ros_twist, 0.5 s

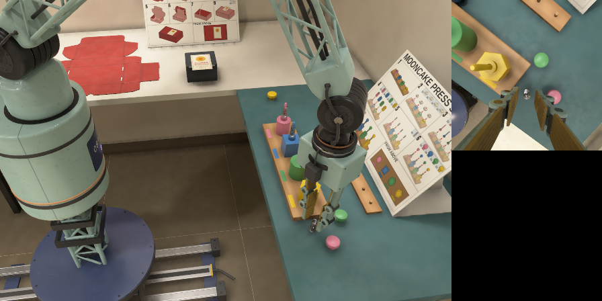R 720 -381 860, 0 0 -100, 50 -87 0, 36. Base. Camera 417 -946 1627, 10 73 -67, 99 -14 0

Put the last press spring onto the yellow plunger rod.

twist: {linear: {x: 0.000, y: 0.000, z: -0.018}, angular: {x: 0.00, y: 0.00, z: 0.00}}
gripper: {position: 0.036}
cmd_vel: {linear: {x: 0.000, y: 0.000}, angular: {z: 0.000}}
